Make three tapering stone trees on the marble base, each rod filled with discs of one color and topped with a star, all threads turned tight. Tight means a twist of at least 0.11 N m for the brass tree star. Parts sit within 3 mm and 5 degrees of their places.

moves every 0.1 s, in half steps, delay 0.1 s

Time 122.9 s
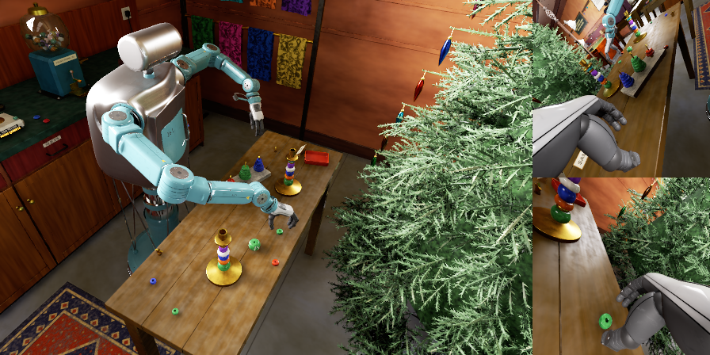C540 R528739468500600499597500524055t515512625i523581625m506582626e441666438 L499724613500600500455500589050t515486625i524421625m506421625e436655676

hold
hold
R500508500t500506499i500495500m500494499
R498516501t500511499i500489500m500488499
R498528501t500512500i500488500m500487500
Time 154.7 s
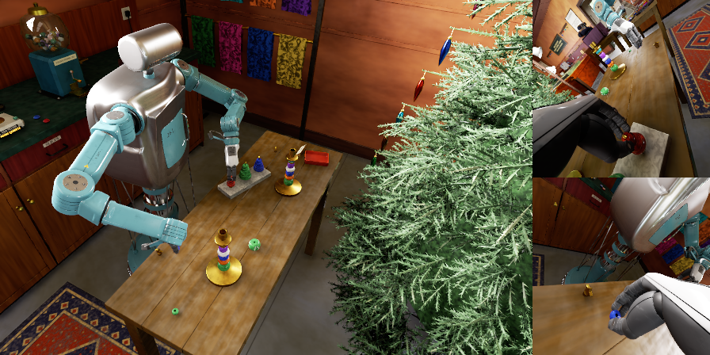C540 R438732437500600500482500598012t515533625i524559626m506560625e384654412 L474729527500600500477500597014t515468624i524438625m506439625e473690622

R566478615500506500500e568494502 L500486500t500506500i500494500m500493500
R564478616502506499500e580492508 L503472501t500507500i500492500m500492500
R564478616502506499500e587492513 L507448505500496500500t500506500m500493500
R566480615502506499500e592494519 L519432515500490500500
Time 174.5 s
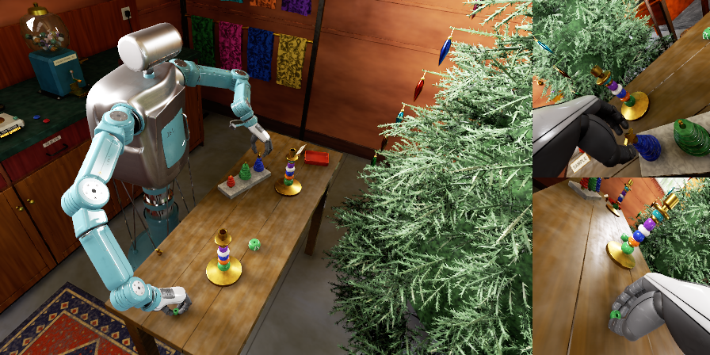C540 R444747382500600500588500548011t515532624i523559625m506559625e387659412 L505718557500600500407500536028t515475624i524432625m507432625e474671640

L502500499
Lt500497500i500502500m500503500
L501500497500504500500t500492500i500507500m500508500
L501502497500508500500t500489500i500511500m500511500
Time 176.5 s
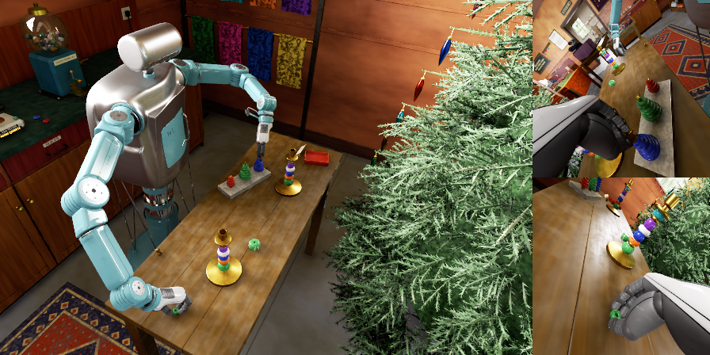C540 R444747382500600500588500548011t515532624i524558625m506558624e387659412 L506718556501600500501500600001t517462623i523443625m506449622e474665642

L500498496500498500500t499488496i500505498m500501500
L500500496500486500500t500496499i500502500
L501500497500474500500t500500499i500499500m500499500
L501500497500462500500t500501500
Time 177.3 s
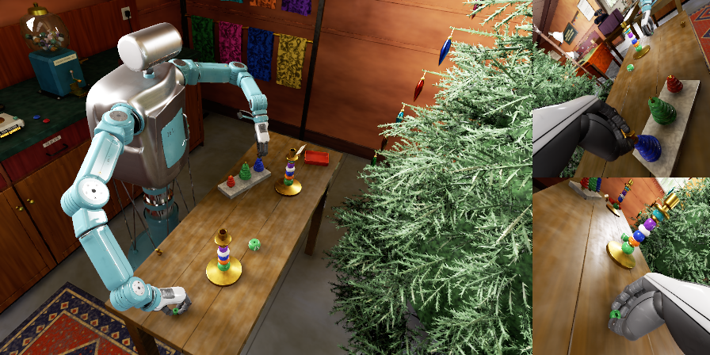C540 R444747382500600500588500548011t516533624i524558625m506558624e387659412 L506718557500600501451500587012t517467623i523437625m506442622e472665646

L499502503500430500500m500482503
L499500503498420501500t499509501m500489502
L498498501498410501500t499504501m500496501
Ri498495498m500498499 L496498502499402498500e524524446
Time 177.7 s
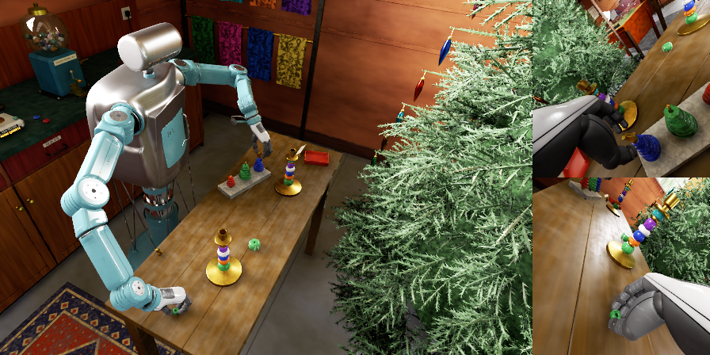C540 R444747382500600500588500548011t516533624i524558625m506558624e387659412 L505718557499600500410499544035t516478624i524429626m506428625e473669643

L498498501501396497500
L497500499500392500500
L495502498500388500500e530518398
L493502499501388502500e534480394
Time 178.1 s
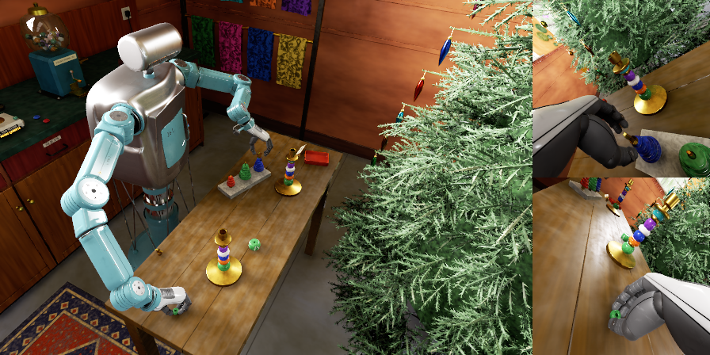C540 R444747382499600500588501548011t516533624i524559625m506559624e387659412 L505718557500600499403500477035t515479624i524428626m506428625e479674625

L494500496503390501500e539430398
L496500497503392501500e533410404
L499496498502398499500e519422417
L497498499502416499500e508452440
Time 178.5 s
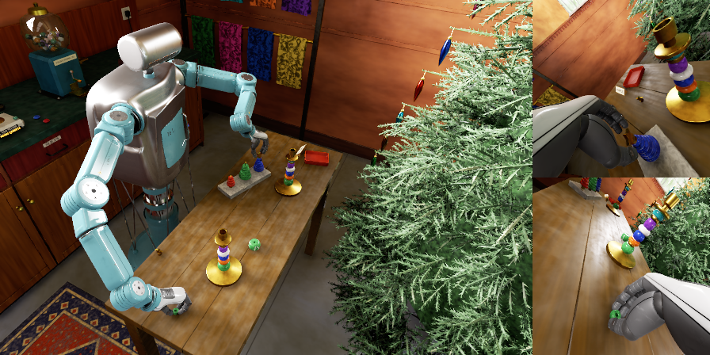C540 R444747382500600500588500548011t516533624i524559625m506559624e387659412 L504718557500600500446500416035t515479624i524428626m506428625e485660606

L499498498500438500500e502474459
L499500498500466500500
L499500498500488500500
hold
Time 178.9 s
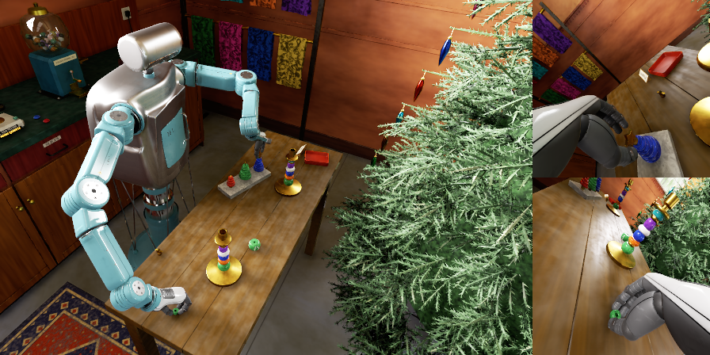C540 R444747382500600500588500548011t516533624i524559625m506559624e387659412 L503718557500600500473500404035t515479624i524428626m506428625e485657601

hold
L500500500500502500500t500496500i500503500m500502500e502490499
Lt500490500i500509500m500508500e502484499
L502500499500504500500t500487500i500513500m500512500
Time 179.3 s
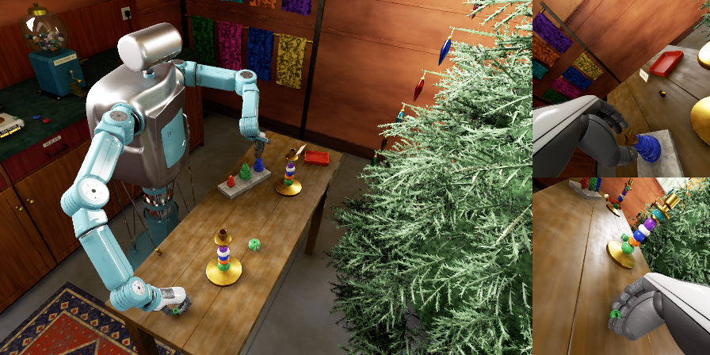C540 R444747382500600500588501548011t516533624i524559625m506559624e387659412 L503718557500600500473500404029t515475625i524431626m506430625e486655601

L502500499500504500500t500488500i500512500m500512500e500484500
L500500500500506500500t500499500i500507500m500505500e500482500
L500500500500506500500t500499499i500503499m500502500e500482500
L500500500500510500500t500488496i499507497m500503498e500482504
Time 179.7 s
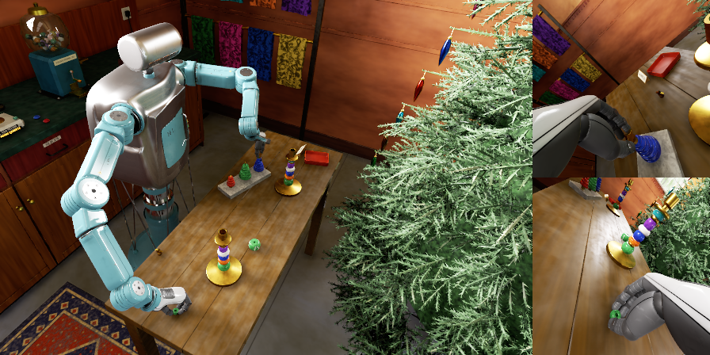C540 R444747382500600500588500548011t516533624i524559625m506559624e387659412 L504718557500600500469500405014t516470625i524439626m506441625e486652600

L500500500500516500500t501478492i498511495m499507496e501478502
L503500501500530500500t502471488i497516494m499511494e500466504
L501498502500544500500t501474489e499462516
L503498505500560500500i497515494m500505498
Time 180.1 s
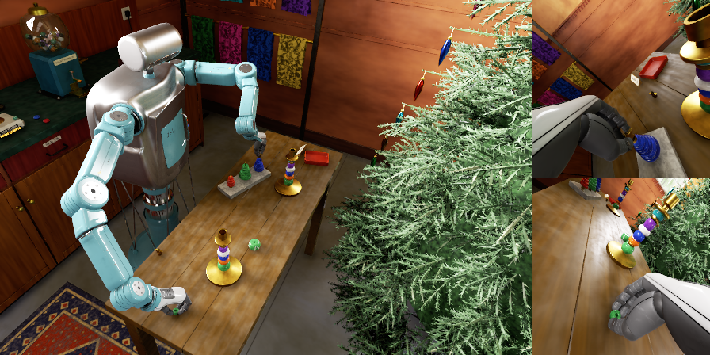C540 R444747382500600500588500548011t516533624i524559625m506559624e387659412 L504718557500600500450500413002t517462623i523441625m506450620e486646602

L504498504500574500500t501478491i497516494e498474541
L504498504500584500500t501479491
L506498504500588500500t500480492i499513495m500502500
L506498504500588500500t500483493i499512496m500501500
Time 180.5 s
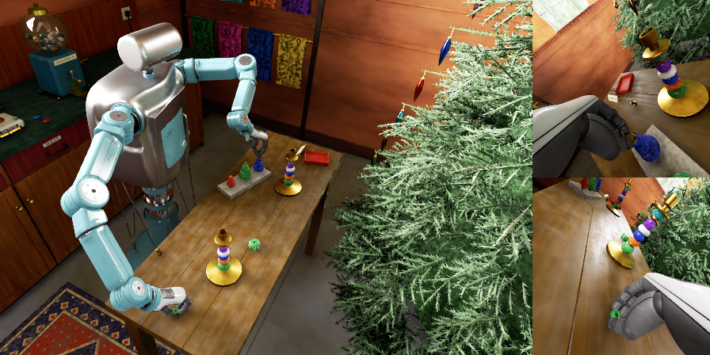C540 R444747382500600500588500548011t516533624i524559625m506559624e387659412 L504718557500600500411500454001t517463623i523443625m506450621e485641612

L507498501500590500500t499485495i499510497m500499501
L507500501500590500500t499488496i499508497m500498501
L507500501500590500500t498490496i499508497m500497501e476488579
L506500499500590500500t498491497i499507497m500497501
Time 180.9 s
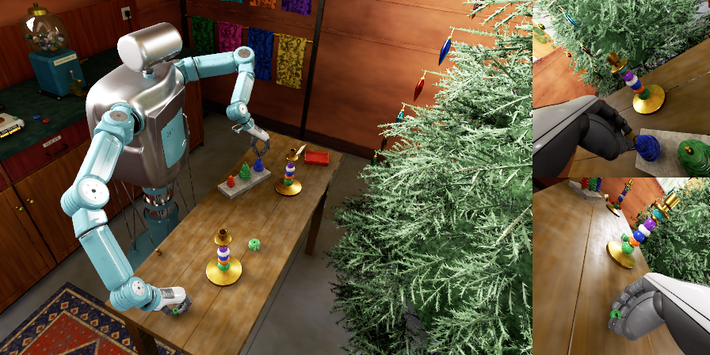C540 R444747382500600500588500548011t516533624i524559625m506559624e387659412 L505718557500600500401500516004t518464624i524442626m506448622e481639628

L505500497500590500500t496492497i499506498m500497501
L504500496500586500500t496489496i499508497m500499500e477500554
L503500496500582500500t495485495i499510497m500501500e482502540
L503502496498576501500t495483494i499511496m500503499e488508526
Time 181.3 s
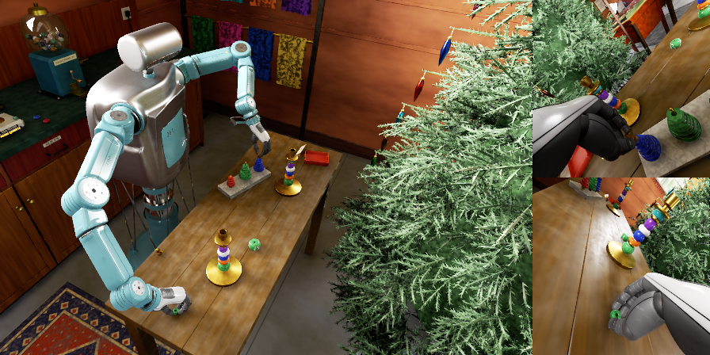C540 R444747382499600500588501548011t516533624i524559625m506559624e387659412 L506718557500600501434499575006t520465624i524441626m506447622e477638639

L500500496498568501500t495481493i498512496m500503499e494510514
L500500496500560500500t494482493i498512496e499520507
L499502494500556500500t493483494
L499500494500550500500t492484494i499511496
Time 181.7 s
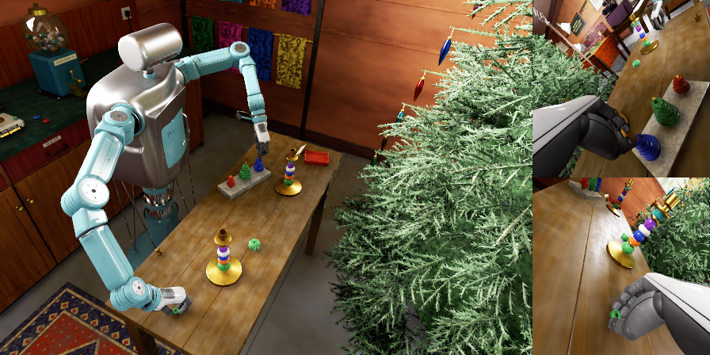C540 R444747382500600500588500548011t515533624i524559625m506559624e387659412 L506718557500600500469500595005t521465624i523440626m506449622e476641641

L499500494500546500500m500499500
L498500496500542500500t490485494
L498500496500538500500i500510497
L497500495500534500500t489485495
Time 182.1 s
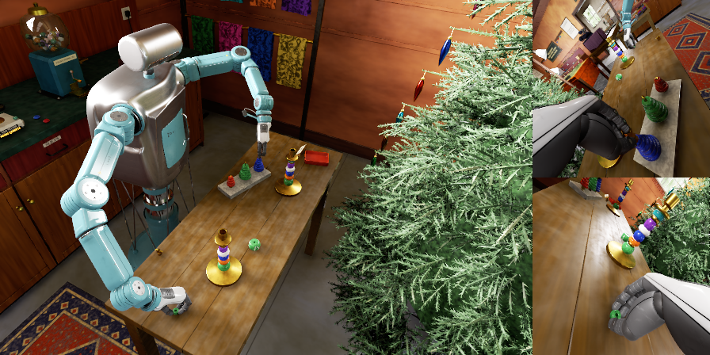C540 R444747382500600500588500548011t515533624i524559625m506559624e387659412 L506718556500600500492500600006t521466624i523440626m506448622e477646641

L496500496500532500500t488485494
L496502496500528500500t488484494
L496502497501526502500
L496500497503522501500
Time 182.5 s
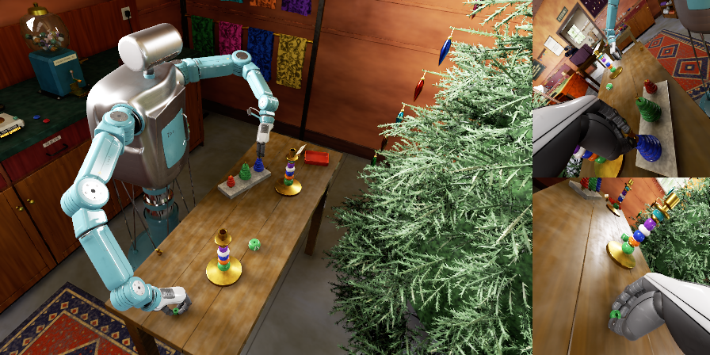C540 R444747382500600500588500548011t516533624i524559625m506559624e387659412 L506718556500600499512501599007t522466624i524440626m506448622e478650639

L496500497502520499500
L496502497500514500500
hold
hold
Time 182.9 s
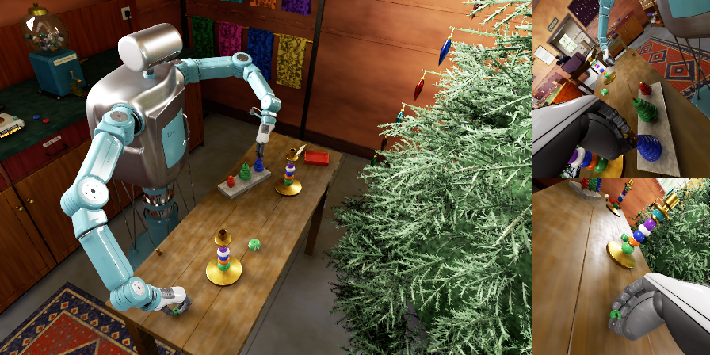C540 R444747382500600500588500548011t516533624i524559625m506559624e387659412 L506718556500600499518501598007t522466624i524441626m506448622e478651638

Lt488485495i499509497m500499501
hold
hold
hold
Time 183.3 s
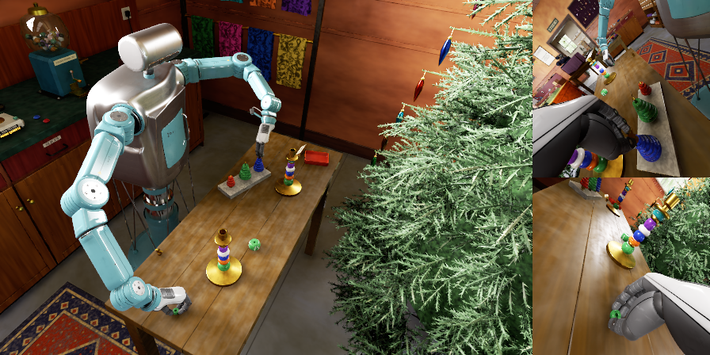C540 R444747382500600500588500548011t516533624i524559625m506559624e387659412 L506718556500600499518501598007t521466625i523441626m506447622e478651638

Lt489486495i500508497
Lt490487495m500499500
hold
hold
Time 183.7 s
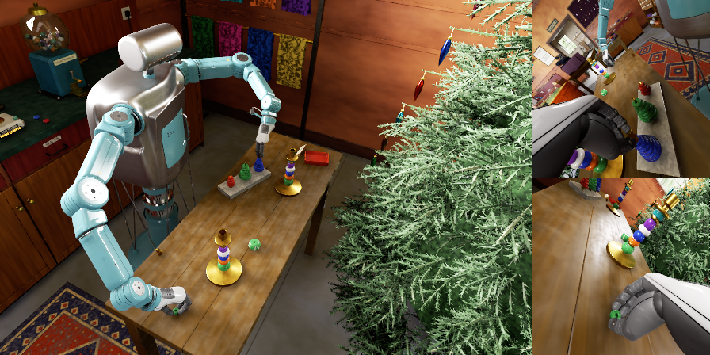C540 R444747382500600500588500548011t516533624i524559625m506559624e387659412 L506718556500600499519501598007t520466624i524441626m506446622e478651638

R500500500 L497500499t493487496i499507498
R500490500 Lt495494498i500503499
R501474502 L497498499t500501500i500499500
R504454518 Lm500499500
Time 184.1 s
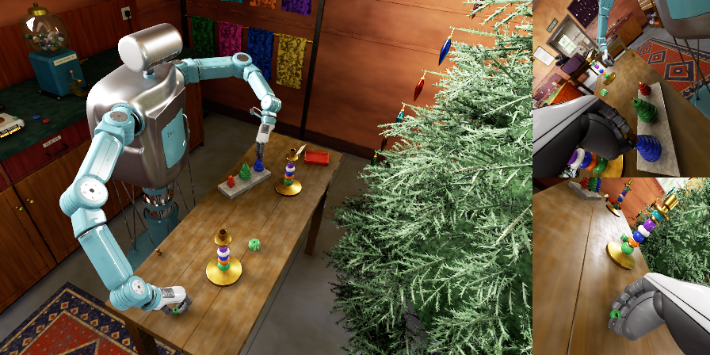C540 R444743383499600500588501548011t516533624i524559625m506559624e385658412 L506718556500600499519501598009t521467625i524440626m506446622e478651638

R507444541 Lt500502500i500498500m500498500
R516450577 L498498501t499502500i500498500m500497500
R523466609e438482506 L498496501t499503500i500496500m500496500
R526474625e453484505 L500484500t497508500i500490500m500489502
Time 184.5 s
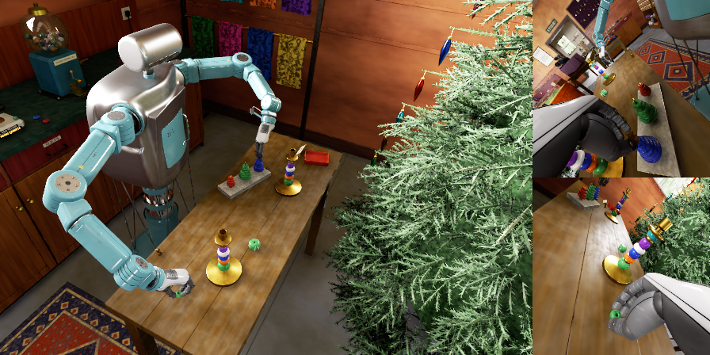C540 R447735397500600499588501548011t516533624i524559625m506559624e372654413 L506717555500600500520500598014t521470625i524437626m506443622e478651638

R524478629502500499500e469488504 L503474501502498499500t496508500i500489499m500487502
R524478629e481492503 L512470505502486499500i500493499
R526476630 L521472512500470500500t497502500i500498500m500494501
R526476630 L531490518500454500500i500501500
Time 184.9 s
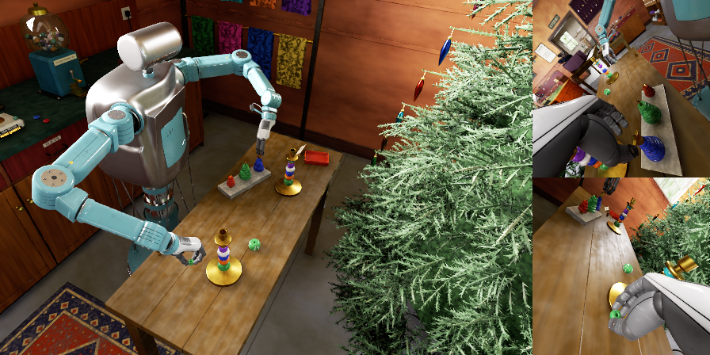C540 R452730424500600499588500548011t516533624i524559625m506559624e368651414 L508712557500600500509500600033t517477625i524428625m506431624e477647639

R525476628 L537512522500446500500
R525476628 L540522523500442500500t499500500e494478510
R525478628 L542524522500440500500
R526478625 L542522522499440498500
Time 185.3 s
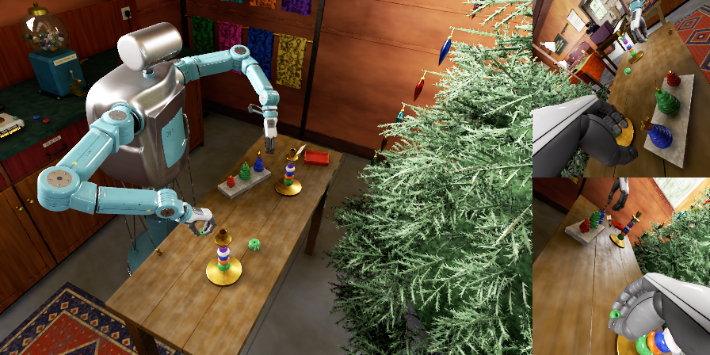C540 R458724454500600500588500548011t516533624i524559625m506559624e374653412 L518716562500600501463499593033t515477625i524429625m506430625e476642642

R526476625 L540520523499440498500e498492501
R527476627 L540522523500440500500e503506496
R531476625 L542524522500440500500
R534476624t501508498i499494498m500499500 L542524522500440500500
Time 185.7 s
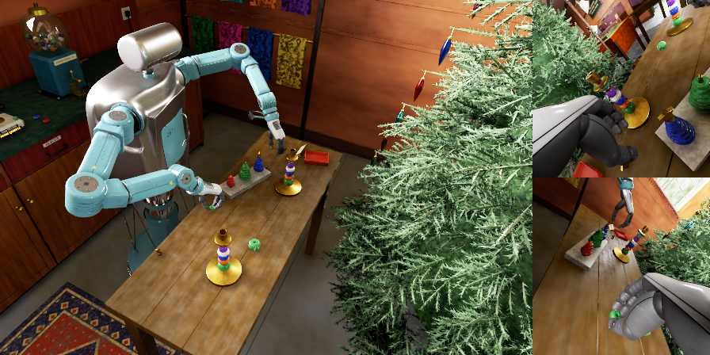C540 R463720478500600500588500548011t516533624i524559625m506559624e395657412 L525720566500600501432499573033t515477625i524429625m506430625e476642641

R536478623 L542522522499440498500
R541476623 L542522522499440498500
R545476623 L542522522499440498500
R550476620t501506499i499495499 L542522522500440500500e514520473
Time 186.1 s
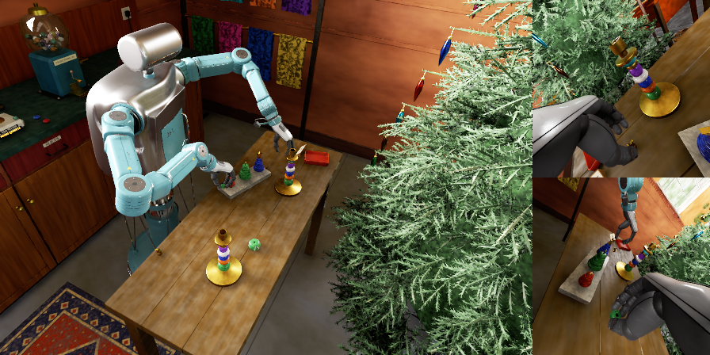C540 R473714507500600500588500548011t515533624i524559625m506559625e424662423 L535725571500600500405500532033t515477625i524429625m506430625e478648639

R552476619t501505499i499496499 L539522521500442500500e516514465
R555476616 L536524518499448498500
R556478613 L530528516499456498500
R551480600t502507498i499495498 L519528511500472500500
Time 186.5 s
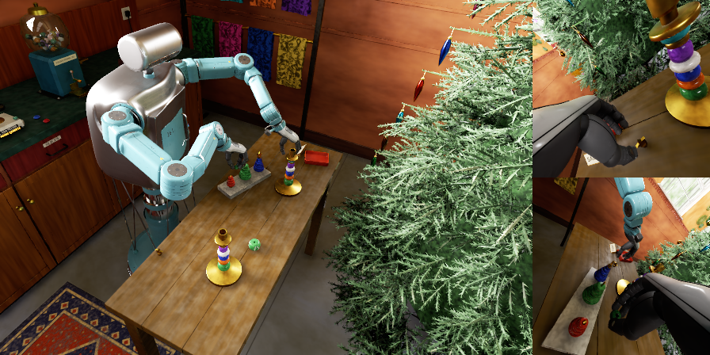C540 R485709531499600500588501548012t515532624i524559625m506559625e446662444 L542731575500600500400500497033t515477625i524429625m506430625e481652632

R541484582t502508498m500498499e549490581 L506524504502488499500
R526494552 L501516502
R513504527t502506498 L500508500
R506510508t501505499i499496499m501499500 L500504500500500500500
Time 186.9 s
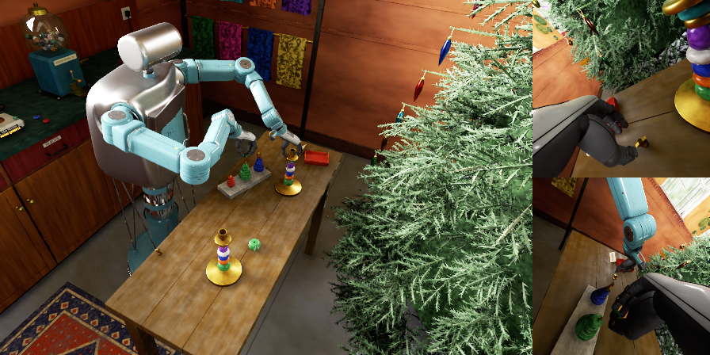C540 R490708540500600500588500548011t515533624i524559625m506559624e454661456 L542734575500600500400500494033t515477625i524429625m506430625e482654630

R502506504
R501502502
hold
hold
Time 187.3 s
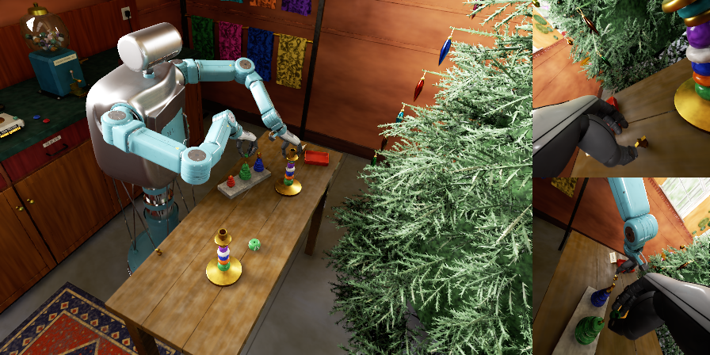C540 R490709541500600500588500548012t515532624i524559625m507560625e454662457 L542734575500600500400500494033t515477625i524429625m506430625e482654630

hold
R498512501 L500510496t500494499i500505500m500504500
R497524504 L501520493500502500500
R497530504 L502534490500504500500t500494500i500505500m501504500
R498528501 L503542492i500505500m501504500
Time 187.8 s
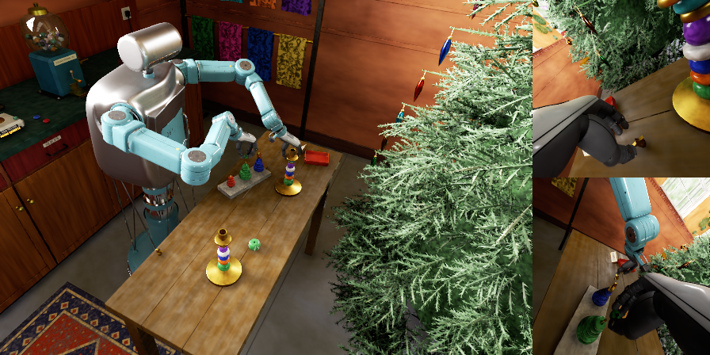C540 R490713541500600500588500548012t515532624i524559625m507560625e453664457 L543738574500600501400500496023t515472624i524434625m506433625e482657628

R500522500 L500540496t500497500i500505500m500504500
R500516500 L502526499t500496500i500505500m500504500
R500512500 L500514500t500496500i500505500m500504500
R500514500 Lt500496500i500505500m500504500
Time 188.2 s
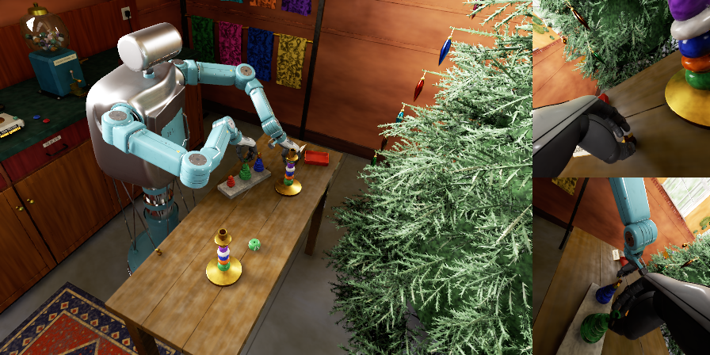C540 R489717541500600500588500548012t515532624i524559625m507560625e453667457 L543744574500600500400500496014t516468624i524440625m507438625e482661626

R500516500 Lt500496500i500505500m500504500
R500516500 Lt499496500i500505500m500505500
R500514500t502506498 Lt499496500i500505500m500505500
R500512500 Lt500495500i500506500m500505500
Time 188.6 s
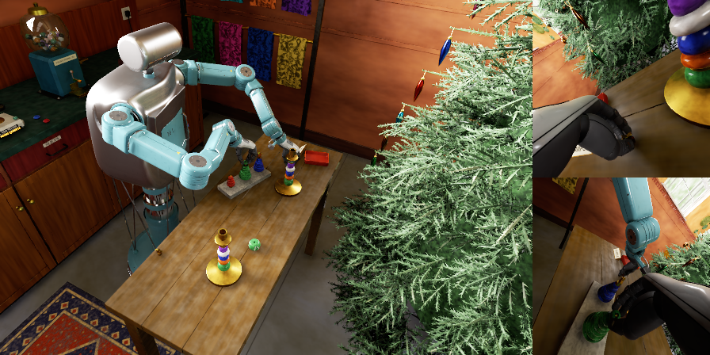C540 R489720541500600500588500548012t515532624i524559625m507560625e452669457 L543744573500600500400500496005t515464624i524445626m507443625e482661626

R500508500 Lt500499500i500503500m500505500
R500504500 Lt501496499i499502499m500501499
R500502500 Lt501492497i498503498m499502498
Lt501487496i498504498m499503498
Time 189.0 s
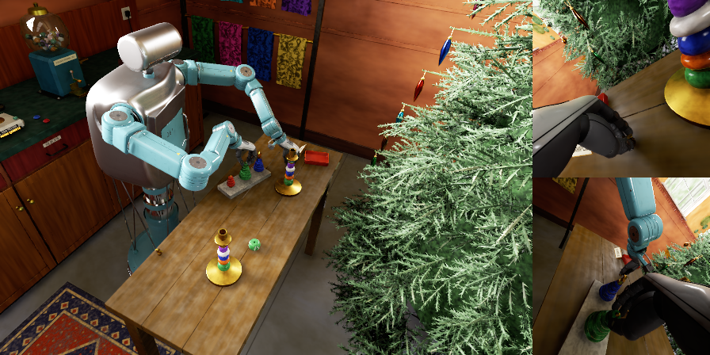C540 R489721541500600500588500548012t516532624i524559625m507559625e452669457 L543744573500600500400500496003t515464625i524447626m507445625e482661626

R500502500 Lt501489496
Lt501489497i499506498m500505498
hold
Lt501490497
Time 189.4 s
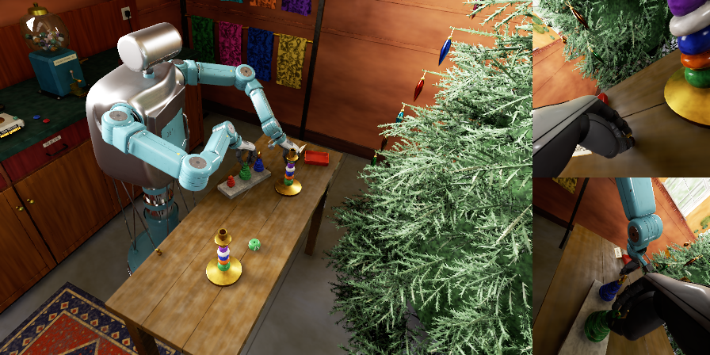C540 R489721541500600500588500548012t516532624i524559625m507559625e452670457 L543744574500600500400500496001t515462624i524446626m506445625e482661626

Rt501505499i499497499
Rt500502500i500499500m500499500
R500500500t500499500i500501500m500501500
Rt500499500m500502500
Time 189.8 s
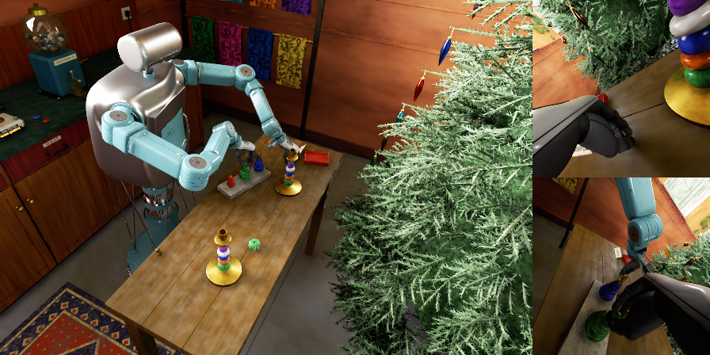C540 R489721541500600500588500548013t516531624i524560625m507559625e452669457 L543744574500600500400500496001t515462625i524447626m507445625e482661626

R500500500t500498500i500502500m500503500
R500498500t500498500i500503500m500503500
R500494500t500494500i500507500m500507500 L500498500
R500484500t500493500i500509500m500508500 L500486500
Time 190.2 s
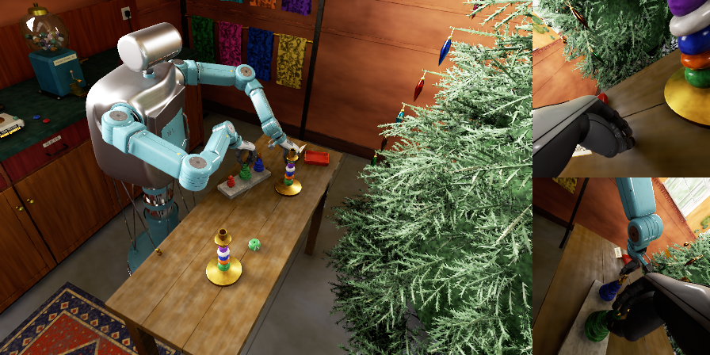C540 R489721541500600500588500548020t515529624i524563625m507564625e452669457 L543744573500600500400500496001t515462625i524447626m507445625e482661626

R500472496m500507500e504478494 L500470500e501476506
R490464471500496500500e493470468 L495442494e501460511
R480466441500490500500e473472437 L483420484e500452513
R467482407500484500500e446480404 L453424454500498500500e502458499
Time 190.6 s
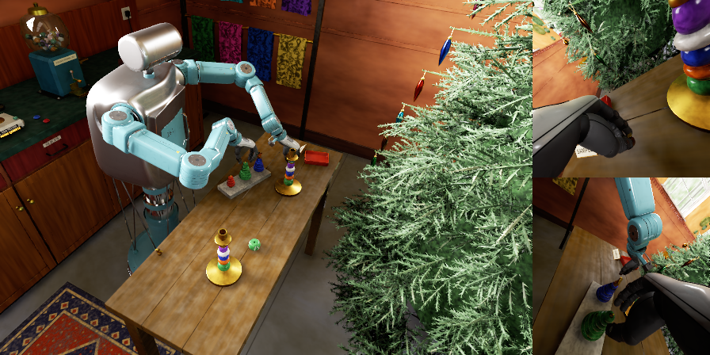C540 R488715537500600500587500550032t515523624i524570625m507570625e450664451 L542735573500600500400500496001t515462625i524447626m507445625e482654628

R458502384500480500500e420486388 L425444425499496498500e508470476
R453512374500478500500e400486384 L408464409501494497500e513484454
R449514374500476500500 L405474407502494499500e515490437
R442512377499476503500 L403478407500494500500e515494421
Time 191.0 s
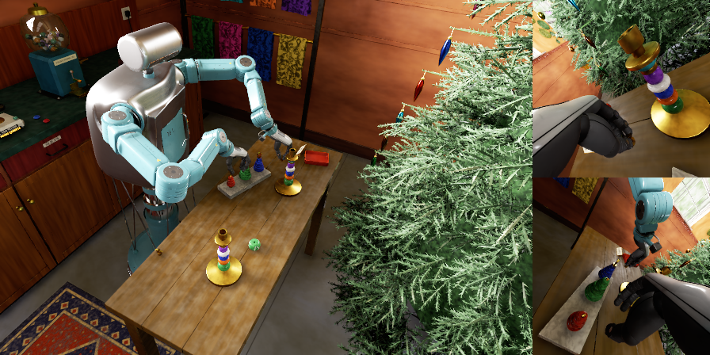C540 R478716510501600500577499564032t515523624i524570625m507571625e430661427 L524724555502600500400502492001t515462625i524447626m507445625e484649620

R436512380499478503500 L401478408500494500500e511496414
R433512382498478501500 L397478413501494497500e507498410
R431512383500478500500 L392478417501494497500e500502406
R426514387500476500500 L384478432500492500500e495502409
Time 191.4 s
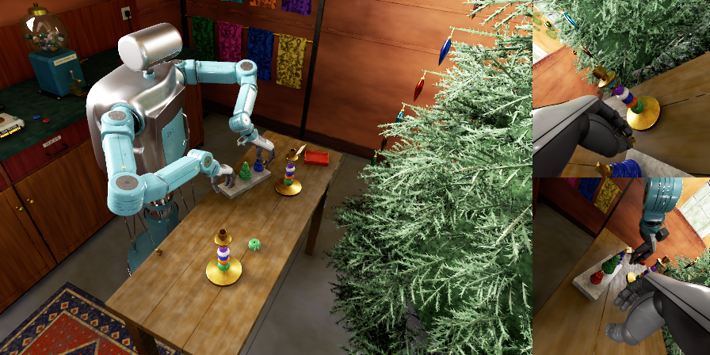C540 R466718488500600500567500574032t515523624i524570625m507571625e401656413 L505720538504600501401504488001t515462625i524447626m507445625e486649602

R423514389498476501500 L380480448500494500500e490504411
R419514391498476501500 L388484464500496500500e487506424
R416512394499476503500 L403486475500496500500e486506436
R409512398499476503500 L435496485500496500500
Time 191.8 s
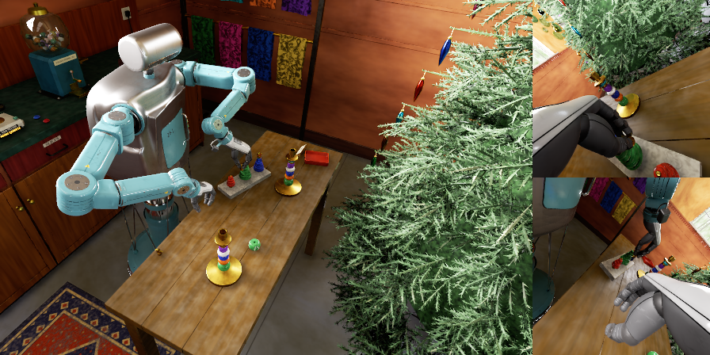C540 R447721462501600501552499585032t515523624i524570625m507571625e374653412 L479715528504600501401504484001t515462625i524447626m507445625e483649586

R405514402498476501500 L468506494
R402514406498476501500 L490508498
R403518412499478503500 L496506500
R420536428499482503500
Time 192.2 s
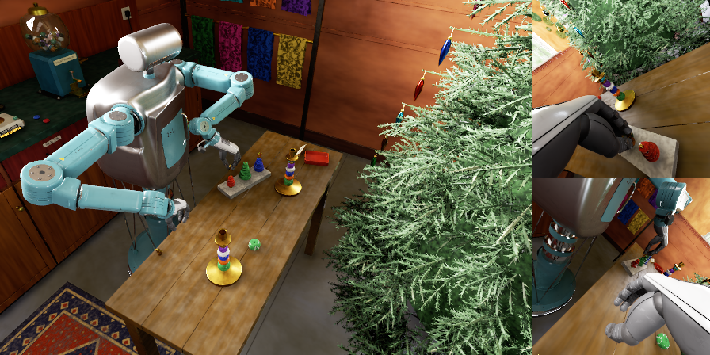C540 R427723443501600501538499592032t515523624i524570625m507571625e355649418 L474716527505600501402505483001t515462625i524447626m507445625e483651582

R444556450499486503500
R471552474
R490536489
R497518499 L500500500
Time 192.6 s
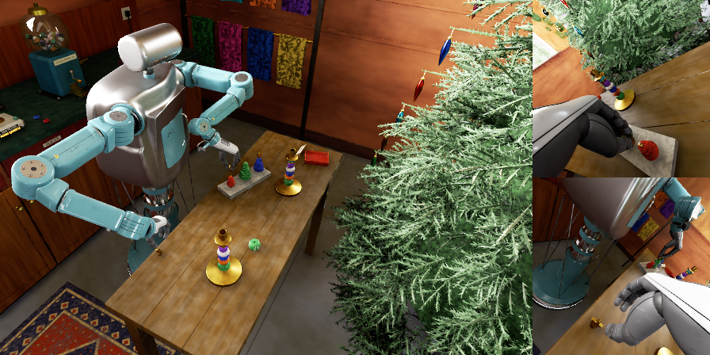C540 R419732436501600501532499595032t515523624i524570625m507571625e355649418 L474716527504600501402504483001t515462625i524447626m507445625e483651582

R500508500
R500504500
hold
hold
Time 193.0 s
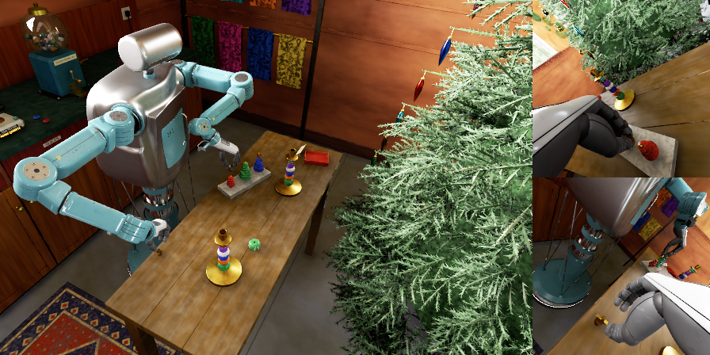C540 R419734436500600500532500595032t515523624i524570625m507571625e355649418 L474716527504600501402504483001t515462625i524447626m507445625e483651582

hold
R498508501498498501500t500506500i500495500m500496500 L504508498
R495518503500496500500 L505516497
R493534504500494500500i500495500m500496500 L505522497
R493542504500494500500t500504500i500495500m500496500 L502520499
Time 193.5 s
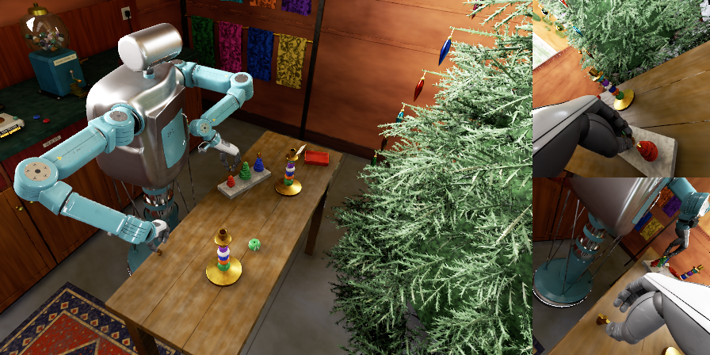C540 R418737436500600500531500595024t515528624i524566625m507567625e357650417 L475719526504600501402504483001t515462625i524447626m507445625e482653582

R496538500t500504500i500495500m500496500 L500516500
R498526501i500495500m500496500 L500512500
R500512500t500504500i500495500m500496500 L500510500
Rt500504500i500495500m500496500 L500508500
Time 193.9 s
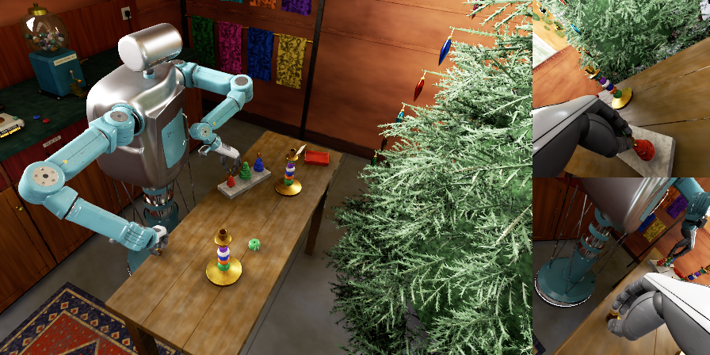C540 R418744437500600500528500596015t515532624i524561625m507563625e360651416 L475722526504600501402504483001t515462625i524447626m507445625e482655582

R500500500t500504500i500495500m500496500 L500508500
Rt500504500i500494500m500495500 L500506500
Rt500504500i500494500m500495500 L500504500
Rt499504500i500495500m500495500
